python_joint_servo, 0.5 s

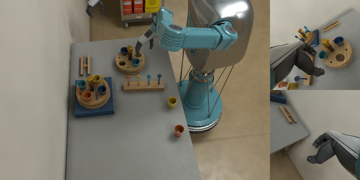R joints 87 38 -67 70 70 -65 10, 673 -256 138, -1 0 -100, 95 32 -1, 44, tips 15 17 125, 21 76 126, 5 76 125. L joints 123 21 -110 128 74 -93 133, 422 97 142, 0 0 -100, -89 -46 0, 64, tips 15 -7 125, 21 -86 125, 4 -86 125. Torso joints 276. Base. Camera 576 1094 1170, -5 -58 -81, -99 12 -2
right.servo_j([1.525, 0.670, -1.173, 1.214, 1.216, -1.137, 0.182])
right.gripper.move(0.044)
right.move_thumb(0.015, 0.017, 0.125)
right.move_index(0.021, 0.076, 0.126)
right.move_middle(0.005, 0.076, 0.125)
left.servo_j([2.141, 0.368, -1.913, 2.240, 1.284, -1.627, 2.320])
left.gripper.move(0.064)
left.move_thumb(0.015, -0.007, 0.125)
left.move_index(0.021, -0.086, 0.125)
left.move_middle(0.004, -0.086, 0.125)
torso.move(0.276)
base.move(0.000, 0.000, 0.000)

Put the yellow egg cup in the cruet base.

right.servo_j([1.526, 0.670, -1.173, 1.215, 1.216, -1.138, 0.182])
right.gripper.move(0.045)
right.move_middle(0.005, 0.076, 0.126)
left.servo_j([2.239, 0.929, -2.046, 2.357, 1.083, -1.304, 1.624])
